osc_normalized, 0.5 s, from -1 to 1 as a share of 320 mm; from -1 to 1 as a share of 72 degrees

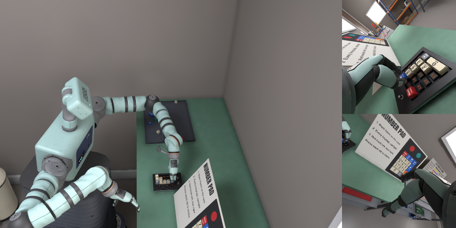R 420 -283 224, 0 0 -100, 100 0 0, 81, tips 13 -10 103, 18 89 104, 3 90 105. L 549 41 41, 1 -6 -100, -30 95 -6, 3, tips 13 -28 104, 14 -50 105, 5 -38 54. Camera 723 -985 1331, -14 76 -63, 98 21 3

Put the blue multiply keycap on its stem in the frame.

[-0.002, 0.000, 0.001, 0.000, 0.000, 0.000, -1.00, 0.000, 0.000, 0.000, 0.000, 0.000, 0.000, 0.000, 0.000, 0.000, -0.003, 0.000, -0.045, 0.004, -0.004, 0.001, 1.00, 0.002, -0.010, -0.009, 0.002, 0.009, -0.011, 0.000, 0.000, -0.003]
